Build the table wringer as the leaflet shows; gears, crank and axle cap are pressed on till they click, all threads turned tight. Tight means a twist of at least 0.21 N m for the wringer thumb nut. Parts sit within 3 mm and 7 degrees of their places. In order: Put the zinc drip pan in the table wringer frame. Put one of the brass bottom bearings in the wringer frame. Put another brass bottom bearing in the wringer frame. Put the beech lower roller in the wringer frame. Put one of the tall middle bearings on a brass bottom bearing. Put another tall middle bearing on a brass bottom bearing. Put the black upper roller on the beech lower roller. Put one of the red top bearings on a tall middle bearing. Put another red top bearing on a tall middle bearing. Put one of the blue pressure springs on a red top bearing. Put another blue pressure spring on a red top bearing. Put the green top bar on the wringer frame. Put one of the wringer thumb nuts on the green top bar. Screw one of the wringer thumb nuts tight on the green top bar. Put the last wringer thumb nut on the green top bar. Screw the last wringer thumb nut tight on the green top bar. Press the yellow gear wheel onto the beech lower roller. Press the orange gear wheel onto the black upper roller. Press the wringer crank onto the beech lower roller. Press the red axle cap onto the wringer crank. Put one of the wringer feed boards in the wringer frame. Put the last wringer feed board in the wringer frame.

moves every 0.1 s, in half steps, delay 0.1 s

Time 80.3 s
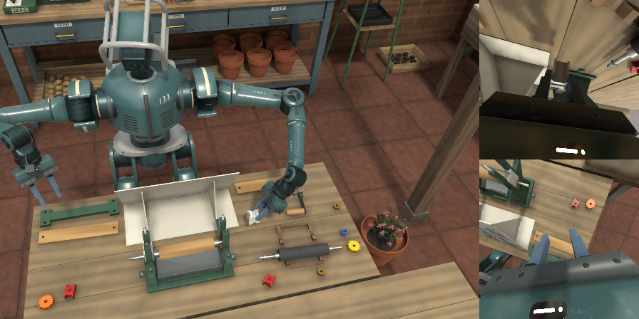C547 R370768451529591470428500431040e299745513 L530817479445581481532499405029e561752562

L499392430500452500500
L497392429500452500500
L495394429500448500500e496468476
L480402434500440500500e495462471
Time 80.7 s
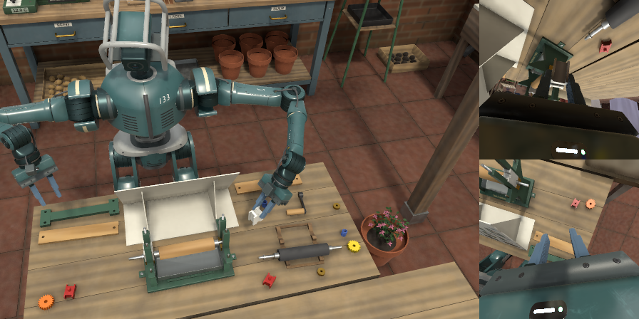C547 R370768451529591470428500431040e299745513 L530794464455581463562499422029e560747559

L465416442500434500500e493462469
L450440459500432500500e491468467
L440462472500432500500e489466465
L431482485500434502500
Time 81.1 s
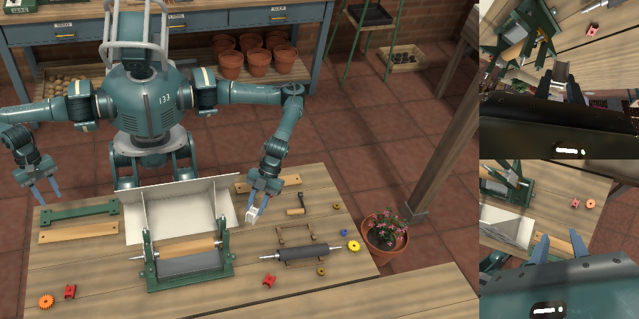C547 R370768451529591470428500431040e299745513 L523777452476581447590499457029e559740553

L424494493500434502500
L424504499500436502500
L428508499498438500500
L448520501500454500500
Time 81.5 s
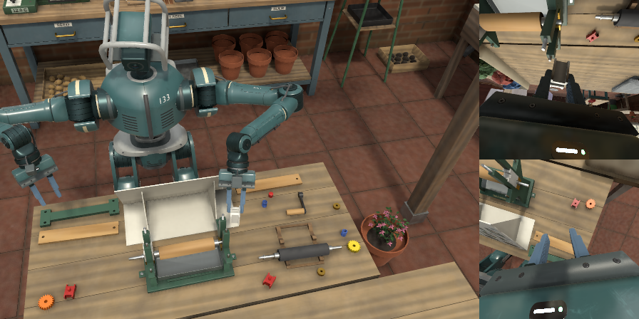C547 R370768451529591470428500431040e299745513 L508775450502581441600499503029e554732541

L474532500500476502500
L496530502
L502514500
hold
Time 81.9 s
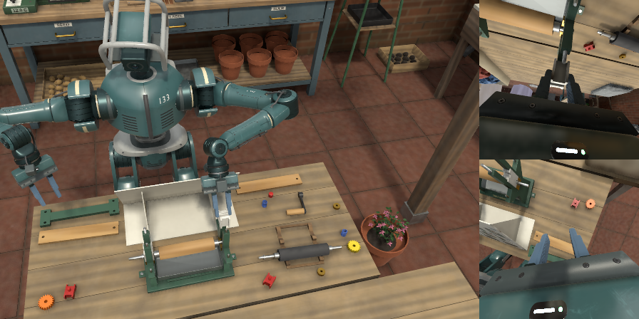C547 R370768451529591470428500431040e299745513 L501780450514581442597499524029e550731531

hold
L500500500
L502504500504500500500
L502508502508500501500
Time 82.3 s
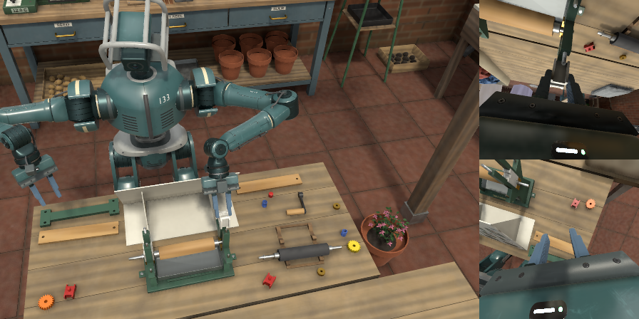C547 R370768451529591470428500431040e299745513 L501780450514581442597500524029e550731531

L502512502510500503500
L502512500508500503500
L500512500
L500512500
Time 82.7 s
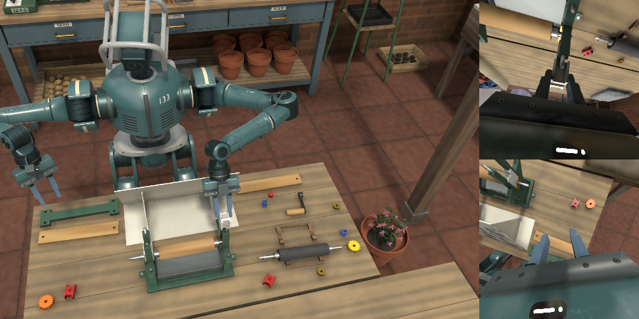C547 R370768451529591470428500431040e299745513 L502782450513584447597500524029e549732530

L500512502
L500510500e500498500
Le498492500
hold
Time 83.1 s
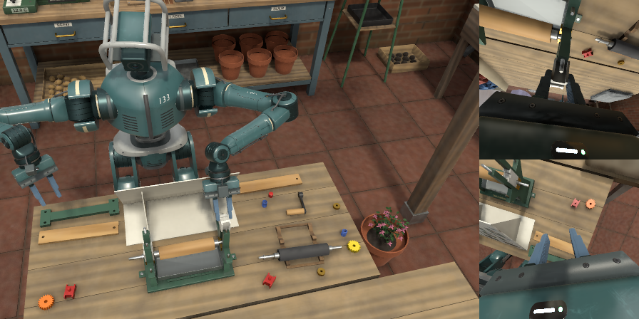C547 R370768451529591470428500431040e299745513 L502784450513584447597500524029e550732530

hold
hold
L502516504
L501534506
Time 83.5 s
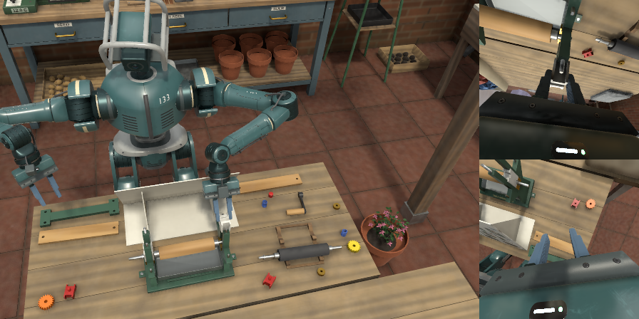C547 R370768451529591470428500431040e299745513 L502785450513584447597500524029e549732530

L501552506
L499560506504498500500
L499564506
L501568506
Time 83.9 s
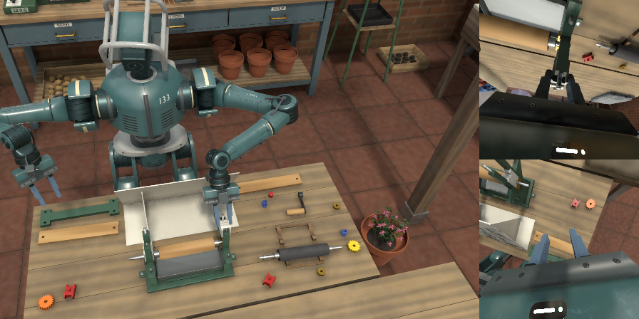C547 R370768451529591470428500431040e299745513 L502793450513583446597500524029e550736529

L501560506
L499544506
L499534506
L499528506
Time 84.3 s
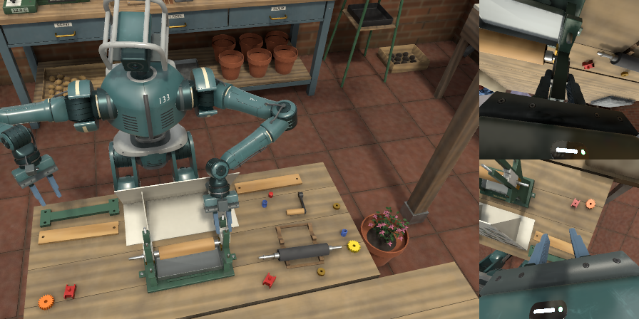C547 R370768451529591470428500431040e299745513 L502804450513583446597500524029e550741528

L501520506
hold
hold
hold
L500510504
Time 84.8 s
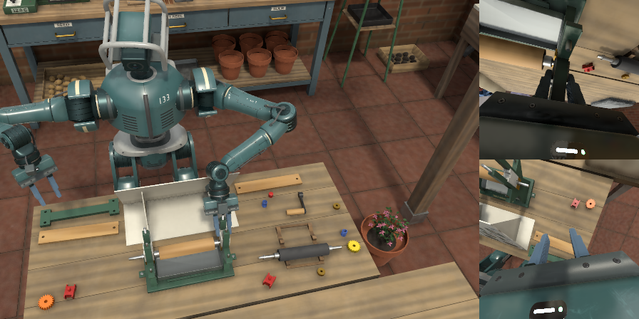C547 R370768451529591470428500431040e299745513 L502806450513583446597500524029e550742527

hold
L502514504
L502516504
L502514504
hold
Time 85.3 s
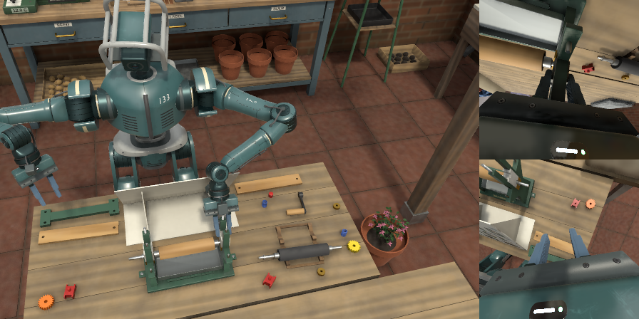C547 R370768451529591469428500431040e299745513 L502807450514583446597500524029e550743527

hold
L500500500500500500500
hold
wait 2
L500500498500500500511
